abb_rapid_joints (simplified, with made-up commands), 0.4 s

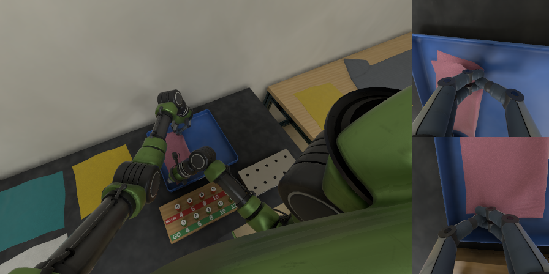R joints -19 -17 117 43 -75 102, 378 -34 19, 21 14 -97, 3 -99 -14, 0, tips 0 2 140, 12 0 145, -12 0 143. L joints -34 41 46 22 -74 120, 595 -131 25, 0 26 -97, 0 -97 -26, 0, tips 0 -1 139, 12 -2 143, -12 -2 143. Torso joints 691. Base. Camera 93 -31 821, 45 -22 -86, -43 -90 0
T_ROB_R: MoveAbsJ [-19.0,-17.4,117.5,42.8,-75.3,101.7], v10, fine, tool0;
T_ROB_R: g_MoveTo 0.0;
T_ROB_R: Set_thumb [0.0,1.9,140.2];
T_ROB_R: Set_index [11.5,-0.4,144.6];
T_ROB_R: Set_middle [-11.5,0.2,143.2];
T_ROB_L: MoveAbsJ [-33.5,41.1,45.9,21.6,-73.6,119.8], v10, fine, tool0;
T_ROB_L: g_MoveTo 0.0;
T_ROB_L: Set_thumb [0.0,-0.7,139.3];
T_ROB_L: Set_index [11.5,-2.1,143.0];
T_ROB_L: Set_middle [-11.5,-1.9,143.3];
Set_torso [691.4];
Set_base [0.0,0.0,0.0];

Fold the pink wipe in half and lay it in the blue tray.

T_ROB_R: MoveAbsJ [-20.6,-16.7,116.6,42.2,-74.1,102.9], v20, fine, tool0;
T_ROB_R: Set_thumb [0.0,19.3,128.5];
T_ROB_R: Set_index [11.5,-19.4,133.4];
T_ROB_R: Set_middle [-11.5,-15.3,134.1];
T_ROB_L: Set_thumb [0.0,-16.3,129.3];
T_ROB_L: Set_index [11.5,12.1,135.2];
T_ROB_L: Set_middle [-11.5,12.4,135.9];
Set_base [0.1,0.0,0.0];
